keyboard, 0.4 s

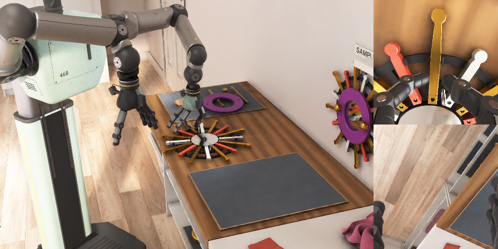R -193 671 1358, 0 100 0, 63 0 77, 126, tips 0 -75 145, 23 74 147, 0 74 147, -23 74 147. L -13 903 1865, -4 100 5, 90 2 44, 15, tips 0 17 144, 23 -101 131, 0 -16 146, -23 -95 136. Base. Camera 939, -2 43 90, 100 4 0

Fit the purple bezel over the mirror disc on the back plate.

L> d14 r31 w38 k3 q2 l3 z19 thumb 0 5 1 index 0 -3 -1 middle 0 -4 0 ring 0 -4 -5
